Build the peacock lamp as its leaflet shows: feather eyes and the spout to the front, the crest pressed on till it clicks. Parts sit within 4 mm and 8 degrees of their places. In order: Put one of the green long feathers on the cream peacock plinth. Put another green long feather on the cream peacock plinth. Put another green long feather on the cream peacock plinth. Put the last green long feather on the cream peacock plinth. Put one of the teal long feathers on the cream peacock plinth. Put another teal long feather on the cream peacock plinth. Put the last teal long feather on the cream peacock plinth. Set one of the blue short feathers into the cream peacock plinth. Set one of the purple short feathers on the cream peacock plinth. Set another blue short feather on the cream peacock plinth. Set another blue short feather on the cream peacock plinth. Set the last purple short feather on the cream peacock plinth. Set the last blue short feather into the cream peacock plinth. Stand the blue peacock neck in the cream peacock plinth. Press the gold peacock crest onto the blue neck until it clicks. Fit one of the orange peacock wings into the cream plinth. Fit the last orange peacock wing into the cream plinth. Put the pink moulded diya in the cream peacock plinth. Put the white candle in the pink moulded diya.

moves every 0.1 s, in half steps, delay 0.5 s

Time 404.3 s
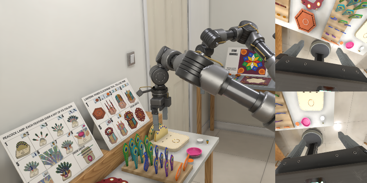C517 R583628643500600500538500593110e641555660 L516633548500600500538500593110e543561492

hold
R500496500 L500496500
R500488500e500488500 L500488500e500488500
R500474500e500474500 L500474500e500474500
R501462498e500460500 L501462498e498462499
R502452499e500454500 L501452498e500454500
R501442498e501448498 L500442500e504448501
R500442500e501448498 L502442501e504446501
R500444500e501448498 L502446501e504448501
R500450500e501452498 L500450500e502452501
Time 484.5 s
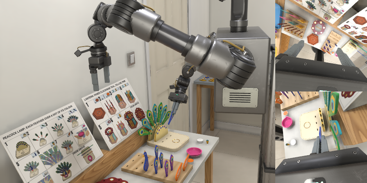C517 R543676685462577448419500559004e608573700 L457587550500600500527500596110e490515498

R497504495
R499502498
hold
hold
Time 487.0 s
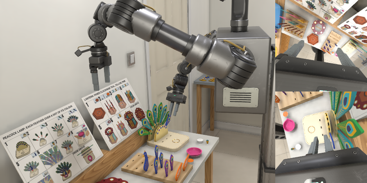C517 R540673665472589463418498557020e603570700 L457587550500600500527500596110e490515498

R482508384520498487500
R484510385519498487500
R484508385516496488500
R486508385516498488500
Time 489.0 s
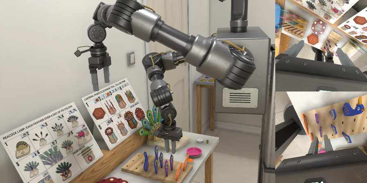C517 R528680571505600508414500551020e515583618 L457587550500600500527500596110e490515498

hold
hold
R501520502
R503540505502498499500
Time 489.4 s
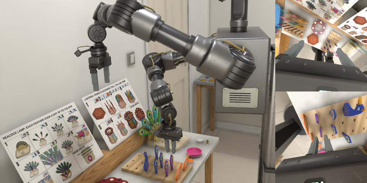C517 R528680571505600508414500551020e515583618 L457587550500600500527500596110e490515498

R503550505
R503540505
R501524502
hold
hold
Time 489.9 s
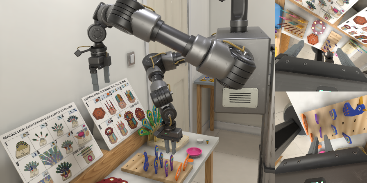C517 R528684572505599509414500550020e515586618 L457587550500600500527500596110e490515498

R502500501499500502480
hold
hold
R500498500
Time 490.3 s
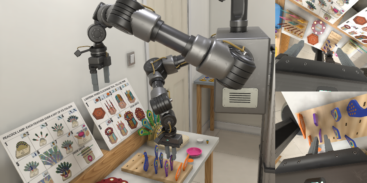C517 R528689572506599509413500550020e517590617 L457587550500600500527500596110e490515498

hold
hold
hold
hold
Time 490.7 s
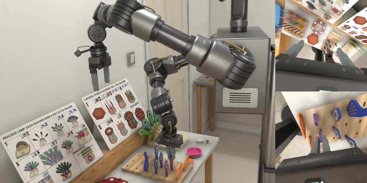C517 R529689572505599509413500550004e517590618 L457587550500600500527500596110e490515498

R500476500
R501452504
R501440525495502503500
R505448556492502506500e504454580
R506460587487504509500e520458623
R508470609485504508500
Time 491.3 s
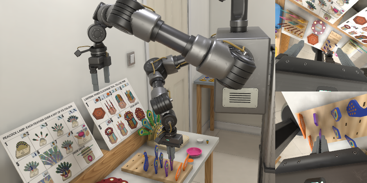C517 R529688572505599509413500550004e516589618 L457588550500600500527500596110e490515498

R511480620485504510500
R510484622485504510500
R511488620485504510500
R509488617487504509500e623482655
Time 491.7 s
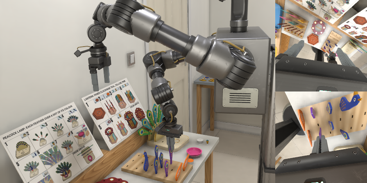C517 R529677584500600503414499551004e517581631 L457587549500600500527500596110e490515498

R511490620487502509500e639482637
R510490622487502509500e651478624
R510490622487504509500e658478607
R510490622487504509500e653476582
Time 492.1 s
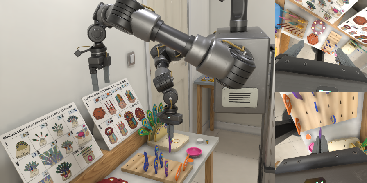C517 R531674604495600494415499553004e533577664 L457588550500600500527500596110e490515498

R510488622487504509500
R511488620487502509500
R511488618487502509500
R511488618487502509500
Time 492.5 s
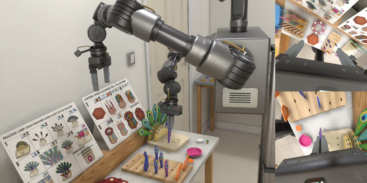C517 R533672631488598484417499556004e561573688 L457587550500600500527500596110e490515498

R509488617487504509500
R509488611487504509500
R505490589490502507500
R505494562492502506500
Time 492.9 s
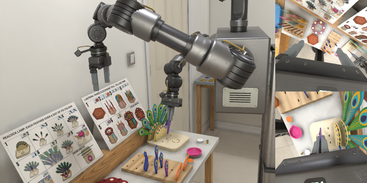C517 R535669654482595476418500557004e588569698 L457587550500600500527500596110e490515498

R503498532
hold
hold
hold
